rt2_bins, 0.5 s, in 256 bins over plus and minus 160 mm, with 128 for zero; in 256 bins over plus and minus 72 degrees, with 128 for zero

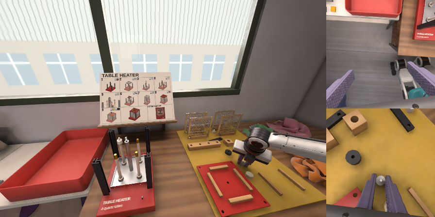R 397 -579 27, 22 -34 -91, -83 -55 0, 21. L 380 330 394, 0 0 -100, 0 -100 0, 128. Base. Head -21 24. Camera 157 -33 530, 86 -32 -40, -35 -94 0

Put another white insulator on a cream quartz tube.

0 152 194 171 128 128 149 255 128 128 128 128 128 128 0 128 128 128 128 128
